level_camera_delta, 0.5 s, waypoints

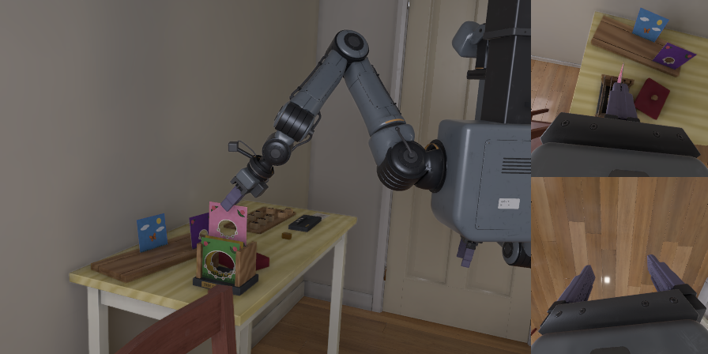R 772 632 1837, -14 99 3, 20 0 98, 94. L -85 320 1293, -59 76 27, 41 0 91, 1. Base. Camera 1338, 1 19 98, 100 -4 0

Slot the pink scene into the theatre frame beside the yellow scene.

R500500500 L500571500500500500499 B500500500
